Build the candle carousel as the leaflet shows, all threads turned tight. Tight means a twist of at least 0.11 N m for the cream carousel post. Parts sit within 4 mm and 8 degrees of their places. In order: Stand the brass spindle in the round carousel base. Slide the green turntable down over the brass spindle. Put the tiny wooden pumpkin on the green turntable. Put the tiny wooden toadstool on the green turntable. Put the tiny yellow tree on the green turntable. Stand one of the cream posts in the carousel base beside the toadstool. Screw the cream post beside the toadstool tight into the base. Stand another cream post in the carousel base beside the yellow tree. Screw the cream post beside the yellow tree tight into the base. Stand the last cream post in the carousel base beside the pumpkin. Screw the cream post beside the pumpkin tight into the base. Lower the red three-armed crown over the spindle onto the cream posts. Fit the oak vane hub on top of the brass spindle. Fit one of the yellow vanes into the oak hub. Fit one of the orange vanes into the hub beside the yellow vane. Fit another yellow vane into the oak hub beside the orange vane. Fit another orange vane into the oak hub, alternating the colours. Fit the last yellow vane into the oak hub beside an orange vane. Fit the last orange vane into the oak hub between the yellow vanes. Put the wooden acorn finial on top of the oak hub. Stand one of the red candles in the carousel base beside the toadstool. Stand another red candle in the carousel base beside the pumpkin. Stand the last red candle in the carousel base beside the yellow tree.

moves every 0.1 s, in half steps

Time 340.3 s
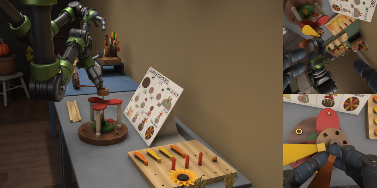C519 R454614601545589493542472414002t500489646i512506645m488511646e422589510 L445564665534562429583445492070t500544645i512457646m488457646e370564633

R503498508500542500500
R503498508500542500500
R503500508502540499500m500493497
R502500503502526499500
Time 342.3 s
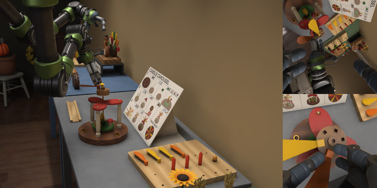C519 R453609604540589479512472405015t500483646i512515646m488516647e423588519 L445564665534562429583445492070t500544645i512457646m488457646e370564633

R541476469503516500500
R571494451502522499500
R590516437499526498500
R595532434497526500500
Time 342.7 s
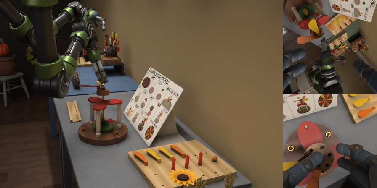C519 R463608597538589476500473404020t500481646i512517646m488518647e424588516 L445564665534561429583445492070t500544645i512457646m488457646e370564633

R594546432496526498500
R592554436496524498500
R586562435496524498500
R583564437496524498500
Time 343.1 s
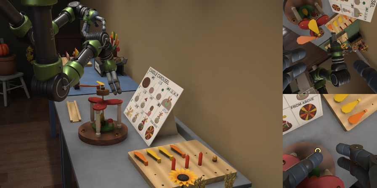C519 R480617585533589468485471405020t500481646i512518646m488518647e424588511 L445564664534562429583445492070t500544645i512457646m488457646e370564633

R582566436493524497500
R582568436493524497500
R581568434496524498500
R578568433498524497500
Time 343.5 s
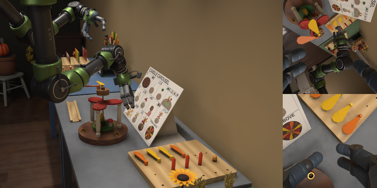C519 R495629573528587460471468410020t500481646i512518646m488518647e425589509 L445564664534562429583445492070t500544645i512457646m488457646e370564633

R578566431498524497500
R578562431498524497500
R580560429498524497500
R582558428499524496500
